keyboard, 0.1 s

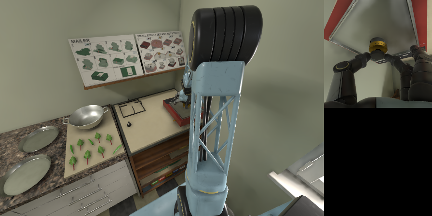R 198 574 791, 14 84 52, -97 0 26, 36, tips 0 -32 175, 30 94 176, 0 27 178, -30 94 176. Camera 724, 0 63 78, 100 0 0

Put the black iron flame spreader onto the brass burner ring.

> f1 x15
